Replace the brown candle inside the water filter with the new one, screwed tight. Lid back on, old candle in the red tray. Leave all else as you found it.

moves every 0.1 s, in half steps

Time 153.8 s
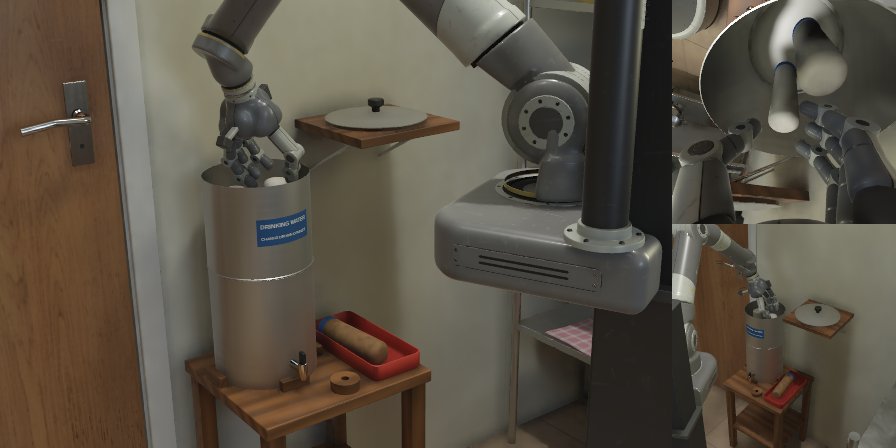C519 R462619672523591536415501552059t500458676i530528678m500540678r470528678e498503583

R507530514
R505524509
R505518507
R503510503
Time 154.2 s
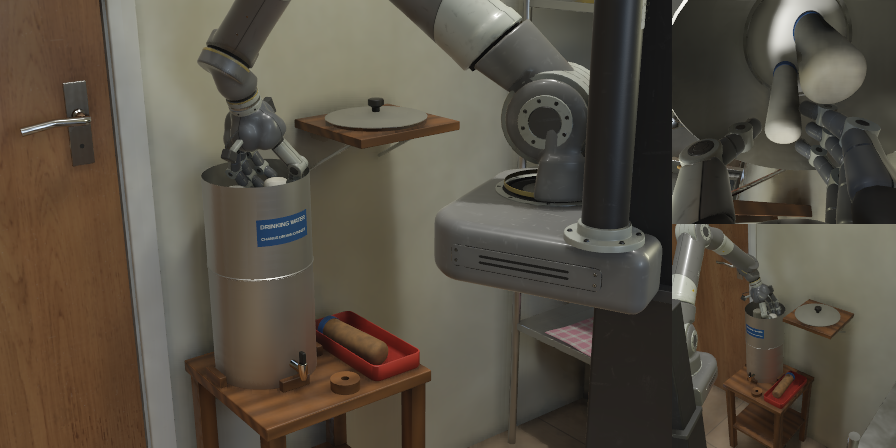C519 R463625674523591536415500552059t500458676i530528678m500540678r470528678e497506585

hold
hold
hold
Rt500504500i500495500m500496500r500497500
Rt500505500m500495500r500496500
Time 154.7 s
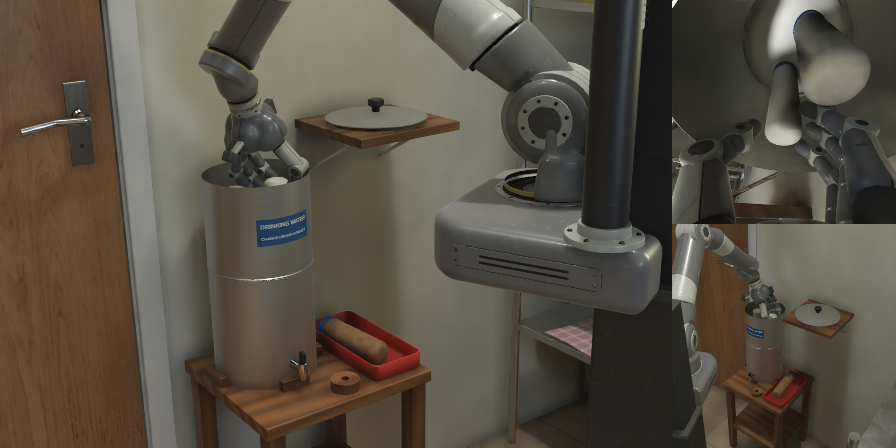C519 R463625674522591536415500552057t500459676i530526678m500539678r470527678e497506585

Rt500505500i500494500m500495500r500496500
Rt500505500i500494500m500495500r500496500
Rt500505500i500494500m500495500r500496500
Rt500505500i500500499m500495500r500496501
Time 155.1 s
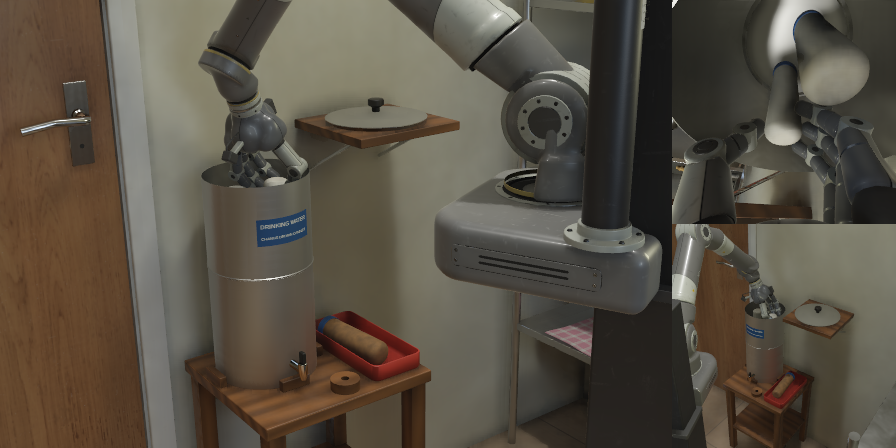C519 R463625674522591536415500552046t500464676i530522679m500533678r470523678e497506585

Rt500501500m500495500r500496500
Rm500500499r500495500
Rt500499500r500494500
hold
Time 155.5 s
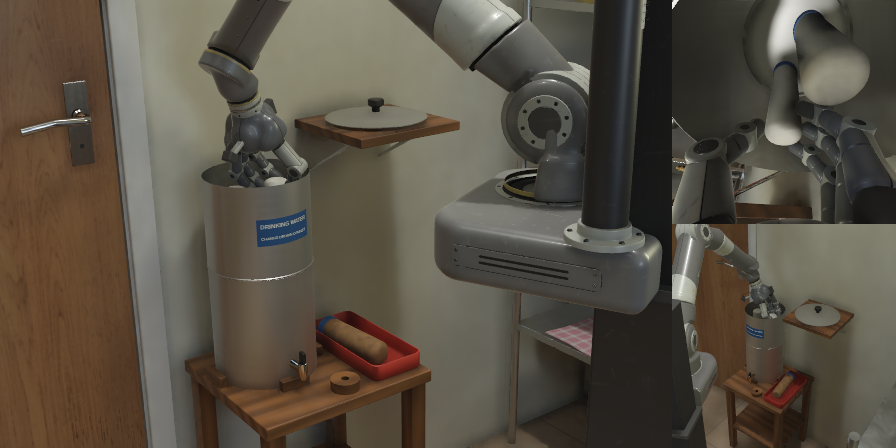C519 R463625674522591536415500552047t500463676i530523678m500534678r470517678e497506585

Rr500495500
Ri500501501m500501501r500495500
Rr500494500
Rr500494499
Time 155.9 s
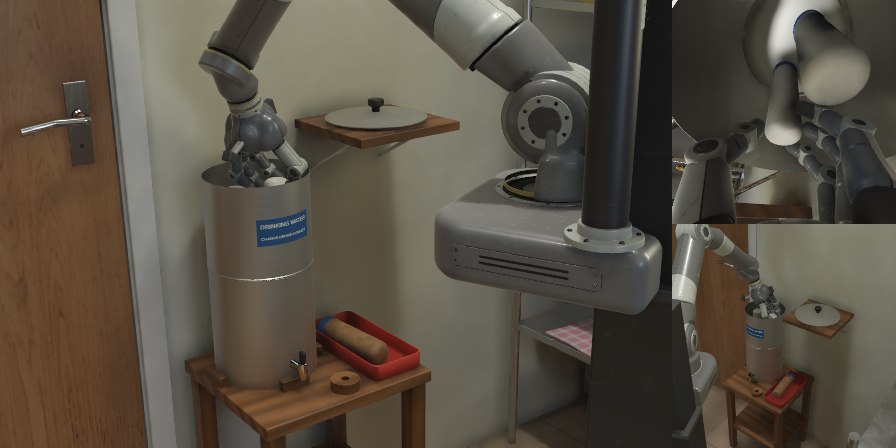C519 R463625674522591536415500552048t500463676i530524679m500535678r470513679e497506585

Rr500493500
Rt500506499i500496499m500497499r500497498
Rt500512497i500493498m500493498r500494497
Rt500513497
Rt500513497i500493498m500494499r500493497
R500498500500502500500t500515496i500492498m500493499r500492497
